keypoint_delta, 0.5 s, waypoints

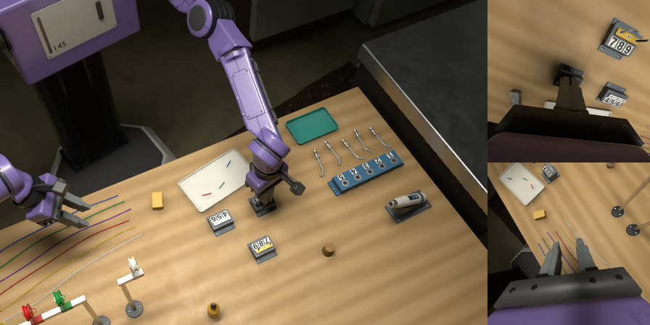R -307 1057 490, 57 82 2, 4 0 -100, 30. L 112 1146 594, 4 100 -5, -77 0 -63, 3. Camera 1199, 4 86 52, 100 -5 0

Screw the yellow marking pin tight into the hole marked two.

R500500500 L498500498509500495503500511
